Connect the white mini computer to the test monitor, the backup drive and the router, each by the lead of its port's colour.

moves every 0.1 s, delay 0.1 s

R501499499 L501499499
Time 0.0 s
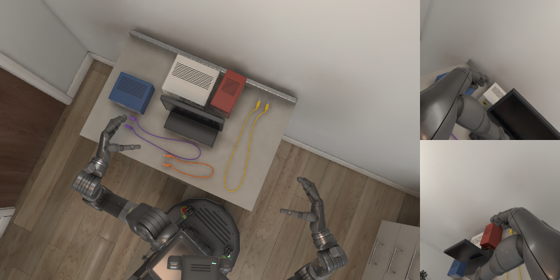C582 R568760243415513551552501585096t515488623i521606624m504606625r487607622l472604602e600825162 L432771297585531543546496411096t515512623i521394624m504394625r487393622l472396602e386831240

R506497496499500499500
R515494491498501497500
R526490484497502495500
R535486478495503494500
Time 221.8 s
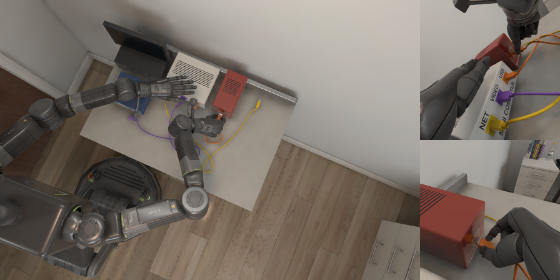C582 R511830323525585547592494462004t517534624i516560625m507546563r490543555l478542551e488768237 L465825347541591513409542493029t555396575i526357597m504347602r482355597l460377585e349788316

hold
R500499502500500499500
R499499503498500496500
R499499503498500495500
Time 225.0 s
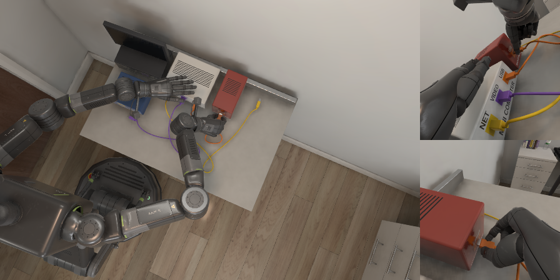C582 R511830323522585548590502456004t515534624i516560625m507546563r490543555l478542551e488768237 L464825346541590513409542493029t555396575i526357597m504347602r482355597l460377585e349788316

R500500504501502501500
R499500504499501498500
R499500504498500495500
R499499504498500494500t509530487
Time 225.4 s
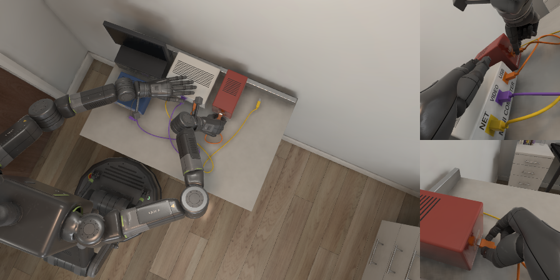C582 R511830323524585547589500454004t515534624i516560625m507546563r490543555l478542551e488768238 L464825346541590513409542493029t555396575i526357597m504347602r482355597l460377585e349788316

R500499504499500497500
R500500504501500501500
R501500504
hold
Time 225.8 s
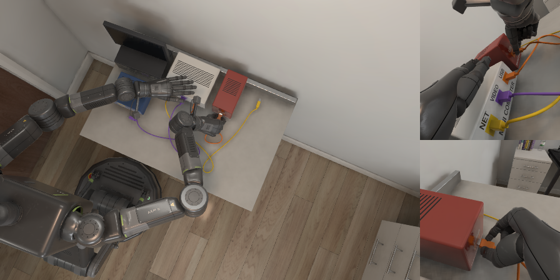C582 R511830323525585547589499454004t516534624i516560625m507546563r490543555l478542551e488769239 L464825346541590513409542493029t555396575i526357597m504347602r482355597l460377585e349788316

hold
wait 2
R501499504501500501500
R501498504501500502500
R501498504501500502500
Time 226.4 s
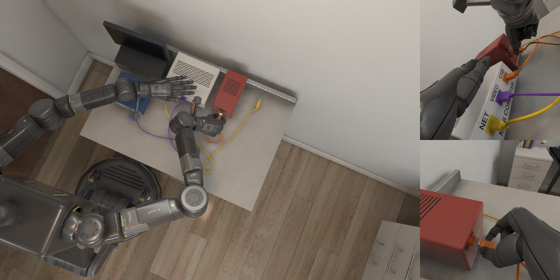C582 R511830323524585548589501454004t515534624i516560625m507546563r490543555l478542551e488768238 L464825346541590513409542493029t555396575i526357597m504347602r482355597l460377585e349788316

R501498504501500502500
R500498504501500500500
R500498504500500497500
R500498504499500496500
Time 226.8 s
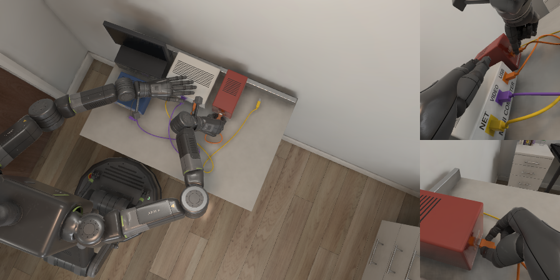C582 R511830323524585548589501454004t516534624i516560625m507546563r490543555l478542551e488768238 L464825346541590513409542493029t555396575i526357597m504347602r482355597l460377585e349788316

R500499504499500496500
R501498503500500499500
R501499503501500502500
hold
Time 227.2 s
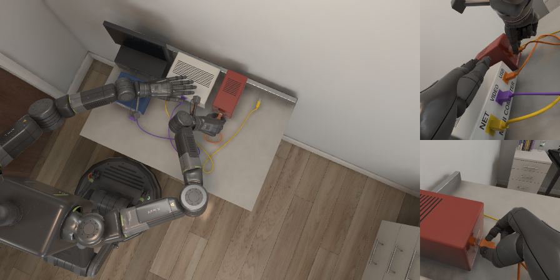C582 R511830324526585547589498454004t516534625i516559625m507546563r490543555l478542551e488769239 L464825346541590513409542493029t555396575i526357597m504347602r482355597l460377585e349788316

hold
hold
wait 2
Rt509541478i509461477
R501499504500500498500t510543475i510459474
